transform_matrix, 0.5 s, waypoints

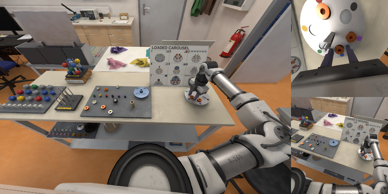R 721 -283 41, 0 0 -100, -90 -44 0, 40. Base. Camera 248 6 545, 66 5 -75, 8 -100 0
matrix: 0.439 -0.898 0.002 0.721 -0.898 -0.439 0.004 -0.283 -0.002 -0.004 -1.000 0.041; gripper: 0.040
base: 0.000 0.000 0.000

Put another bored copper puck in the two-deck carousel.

matrix: 0.421 -0.907 0.004 0.710 -0.907 -0.421 -0.001 -0.231 0.002 -0.003 -1.000 0.080
